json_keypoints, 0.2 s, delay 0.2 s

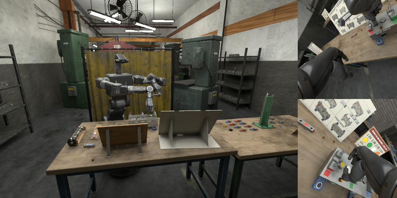R 581 59 126, -5 -10 -99, 91 -42 -1, 18, tips 17 24 107, 17 70 108, 6 43 74, -10 40 66, -22 39 60. L 402 271 227, 0 17 -99, -100 0 0, 25, tips 15 -19 125, 15 -74 126, 7 -44 74, -10 -40 66, -22 -39 60. Base. Camera 1598 -623 590, -81 53 -26, 55 84 -1
{"right": {"points": [587.7, 70.2, 244.9, 564.3, 66.9, 125.8, 598.6, 50.8, 125.5], "thumb": [16.7, 23.8, 106.8], "index": [16.8, 69.9, 108.2], "middle": [6.4, 43.4, 74.2], "ring": [-9.5, 40.0, 65.6], "little": [-21.7, 39.1, 59.8]}, "left": {"points": [401.8, 251.3, 344.9, 379.7, 271.4, 226.5, 424.8, 271.2, 226.6], "thumb": [14.7, -18.8, 124.5], "index": [15.2, -73.9, 125.6], "middle": [6.7, -44.0, 73.9], "ring": [-9.8, -40.5, 66.2], "little": [-21.5, -38.8, 59.5]}, "base": [0.0, 0.0, 0.000]}

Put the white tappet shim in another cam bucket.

{"right": {"points": [573.0, 6.1, 288.4, 549.0, 0.0, 169.2, 588.1, -11.8, 168.9], "thumb": [16.7, 21.8, 105.8], "index": [16.8, 71.9, 107.2], "middle": [6.4, 43.4, 74.3], "ring": [-9.5, 40.0, 65.7], "little": [-21.6, 39.1, 59.9]}, "left": {"points": [401.6, 251.0, 345.1, 379.7, 271.1, 226.7, 424.6, 270.9, 226.9], "thumb": [14.8, -18.8, 124.5], "middle": [6.7, -44.0, 74.1], "ring": [-9.9, -40.5, 66.2], "little": [-21.3, -38.8, 59.6]}, "base": [0.0, 0.1, 0.000]}
